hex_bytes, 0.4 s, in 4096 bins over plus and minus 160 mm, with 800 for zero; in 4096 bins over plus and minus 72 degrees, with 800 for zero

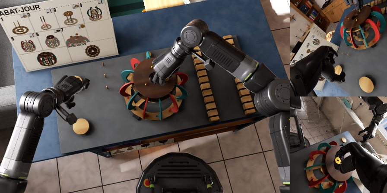R 68 943 329, 0 100 -1, -80 0 -60, 17, tips 14 30 124, 24 60 125, 6 63 125, -10 43 56, -22 42 51. L -243 954 267, 0 100 0, -54 0 -84, 41, tips 16 -9 117, 15 -86 118, 6 -43 74, -10 -41 66, -22 -39 59. Base. Camera 1165, -1 96 27, 100 1 0

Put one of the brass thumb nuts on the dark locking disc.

7FD7FF84E800800800FA9800800800800800800800800800800800800800800800800800800800800800938800800800800800800800800800800800800800800800800800800
